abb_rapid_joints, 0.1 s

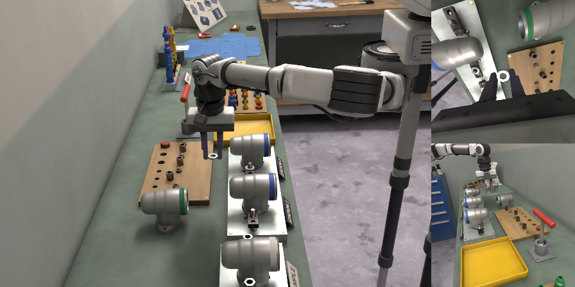R joints -69 109 88 114 72 83 -134, 677 74 155, 1 -1 -100, 100 -1 1, 25. Torso joints 625. Base. Camera 600 1145 746, 6 -88 -46, -100 -4 -5
MoveAbsJ [-69.0,109.4,88.1,114.2,71.6,83.0,-134.2], vmax, fine, tool0;
g_MoveTo 24.7;
Set_torso [625.1];
Set_base [0.0,0.0,0.0];

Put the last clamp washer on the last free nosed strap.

MoveAbsJ [-80.2,108.8,86.6,119.4,71.6,83.2,-128.4], vmax, fine, tool0;
g_MoveTo 0.1;
Set_base [-0.1,-0.1,0.0];
